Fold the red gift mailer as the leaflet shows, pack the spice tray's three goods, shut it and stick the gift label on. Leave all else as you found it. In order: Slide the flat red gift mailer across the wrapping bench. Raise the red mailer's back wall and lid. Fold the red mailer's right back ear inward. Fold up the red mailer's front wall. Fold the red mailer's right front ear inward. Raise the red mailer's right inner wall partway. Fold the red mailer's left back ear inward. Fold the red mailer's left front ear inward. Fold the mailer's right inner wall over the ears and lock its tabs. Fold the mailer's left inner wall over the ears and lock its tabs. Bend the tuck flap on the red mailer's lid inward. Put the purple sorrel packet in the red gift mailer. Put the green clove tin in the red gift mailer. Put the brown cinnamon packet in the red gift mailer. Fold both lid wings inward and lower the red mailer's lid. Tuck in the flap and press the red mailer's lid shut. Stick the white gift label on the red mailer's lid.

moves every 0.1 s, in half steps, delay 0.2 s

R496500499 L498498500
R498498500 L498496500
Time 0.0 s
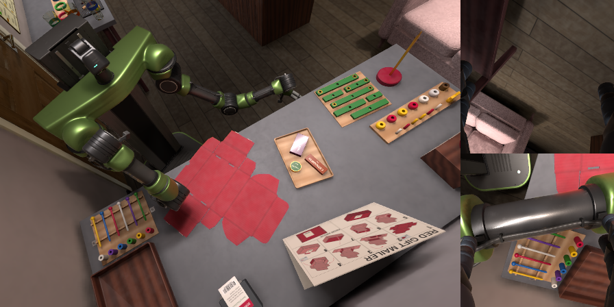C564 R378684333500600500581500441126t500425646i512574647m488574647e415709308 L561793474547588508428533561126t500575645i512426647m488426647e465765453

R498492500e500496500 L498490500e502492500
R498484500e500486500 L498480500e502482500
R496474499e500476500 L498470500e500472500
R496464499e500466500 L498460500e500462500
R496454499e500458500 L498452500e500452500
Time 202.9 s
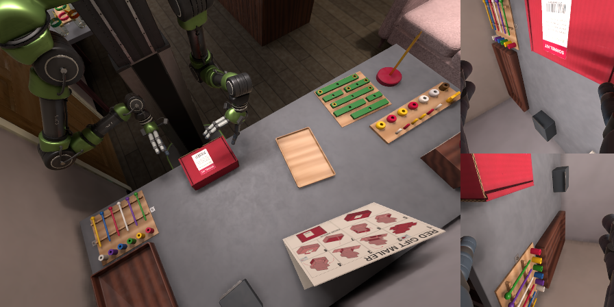C564 R398716359544538418518407467126t500425645i512574646m488574647e311674344 L464702363439559447563577513126t500575645i512426646m488426646e443695454

hold
hold
hold
hold
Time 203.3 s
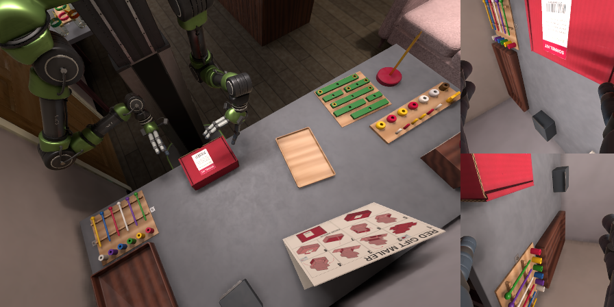C564 R398716359544538418518407467126t500425645i512574646m488574647e311674344 L464702363439559447563577513126t500575645i512426646m488426646e443695454

done
